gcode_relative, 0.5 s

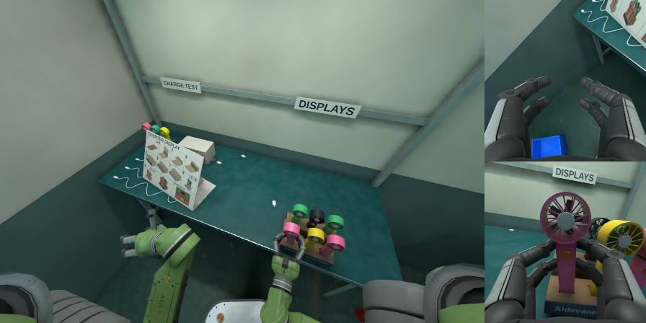R 357 -194 125, 93 -37 4, -37 -91 17, 23, tips 18 -18 146, 18 21 145, -18 21 146, -18 -18 146. L 321 339 211, 28 77 -58, 59 -61 -53, 45, tips 18 30 147, 18 -31 147, -18 -31 147, -18 31 147. Base. Camera 112 -2 771, 71 -1 -70, -2 -100 0

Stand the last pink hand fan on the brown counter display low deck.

T1 G91 G1 X2.4 Y-5.6 Z-10.0 A3.0 B0.9 C0.0 S8.3
